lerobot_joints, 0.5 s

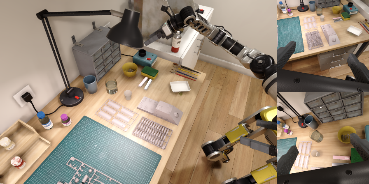R joints 44 82 -10 99 -114 78 46, 485 -536 294, 75 -24 -62, -50 -82 -28, 110. L joints 76 47 -33 136 -90 75 13, 349 55 321, 43 -75 -50, -90 -38 -21, 110. Torso joints 271. Camera 765 215 819, -19 -62 -76, -96 28 1
{"right_j1.pos": 44.3, "right_j2.pos": 82.2, "right_j3.pos": -9.8, "right_j4.pos": 98.8, "right_j5.pos": -114.5, "right_j6.pos": 78.4, "right_j7.pos": 45.7, "right_grip.pos": 100, "left_j1.pos": 76.0, "left_j2.pos": 47.1, "left_j3.pos": -33.4, "left_j4.pos": 135.7, "left_j5.pos": -90.1, "left_j6.pos": 74.9, "left_j7.pos": 13.1, "left_grip.pos": 100, "t1.pos": 271.3}

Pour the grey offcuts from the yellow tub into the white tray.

{"right_j1.pos": 54.3, "right_j2.pos": 71.9, "right_j3.pos": -35.7, "right_j4.pos": 83.0, "right_j5.pos": -133.1, "right_j6.pos": 73.7, "right_j7.pos": 53.2, "right_grip.pos": 100, "left_j1.pos": 76.0, "left_j2.pos": 47.1, "left_j3.pos": -33.4, "left_j4.pos": 135.7, "left_j5.pos": -90.1, "left_j6.pos": 74.9, "left_j7.pos": 13.0, "left_grip.pos": 100, "t1.pos": 271.4}
